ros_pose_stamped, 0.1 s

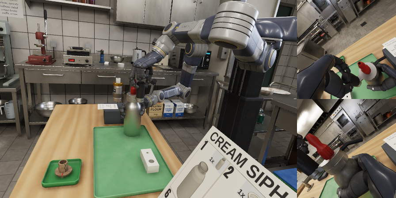R 482 21 957, 28 94 -18, 96 -28 1, 62, tips 16 10 124, 21 92 126, 5 83 125, -13 89 121, -27 96 107. L 465 52 1089, 0 0 -100, -100 -9 0, 25, tips 14 -26 124, 24 -66 124, 6 -66 124, -10 -40 61, -21 -39 55. Base. Camera 664 758 1266, -30 -90 -30, -95 29 9
right_pose: {position: {x: 0.4823, y: 0.0212, z: 0.9571}, orientation: {x: -0.611, y: -0.465, z: -0.516, w: 0.380}}
right_gripper: {position: 0.0623}
right_thumb: {thumb_x: 0.0159, thumb_y: 0.0104, thumb_z: 0.1243}
right_index: {index_x: 0.0213, index_y: 0.0921, index_z: 0.1260}
right_middle: {middle_x: 0.0055, middle_y: 0.0834, middle_z: 0.1246}
right_ring: {ring_x: -0.0129, ring_y: 0.0886, ring_z: 0.1214}
right_little: {little_x: -0.0270, little_y: 0.0958, little_z: 0.1067}
left_pose: {position: {x: 0.4647, y: 0.0523, z: 1.0895}, orientation: {x: 0.739, y: -0.673, z: 0.000, w: 0.001}}
left_gripper: {position: 0.0248}
left_thumb: {thumb_x: 0.0144, thumb_y: -0.0260, thumb_z: 0.1239}
left_index: {index_x: 0.0237, index_y: -0.0660, index_z: 0.1245}
left_middle: {middle_x: 0.0055, middle_y: -0.0656, middle_z: 0.1245}
left_ring: {ring_x: -0.0096, ring_y: -0.0396, ring_z: 0.0612}
left_little: {little_x: -0.0208, little_y: -0.0392, little_z: 0.0553}
base: {forward: 0.0000, left: 0.0000, turn_left: 0.000}

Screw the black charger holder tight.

right_pose: {position: {x: 0.4815, y: 0.0218, z: 0.9546}, orientation: {x: -0.612, y: -0.461, z: -0.514, w: 0.386}}
right_gripper: {position: 0.0478}
right_thumb: {thumb_x: 0.0121, thumb_y: 0.0367, thumb_z: 0.1214}
right_index: {index_x: 0.0210, index_y: 0.0844, index_z: 0.1270}
right_middle: {middle_x: 0.0056, middle_y: 0.0815, middle_z: 0.1241}
right_ring: {ring_x: -0.0130, ring_y: 0.0884, ring_z: 0.1214}
right_little: {little_x: -0.0259, little_y: 0.0862, little_z: 0.1099}
left_pose: {position: {x: 0.4651, y: 0.0528, z: 1.0899}, orientation: {x: 0.709, y: -0.705, z: 0.000, w: 0.001}}
left_gripper: {position: 0.0100}
left_thumb: {thumb_x: 0.0177, thumb_y: -0.0550, thumb_z: 0.1138}
left_index: {index_x: 0.0217, index_y: -0.0529, index_z: 0.1205}
left_middle: {middle_x: 0.0053, middle_y: -0.0525, middle_z: 0.1193}
left_ring: {ring_x: -0.0096, ring_y: -0.0397, ring_z: 0.0591}
left_little: {little_x: -0.0207, little_y: -0.0392, little_z: 0.0533}
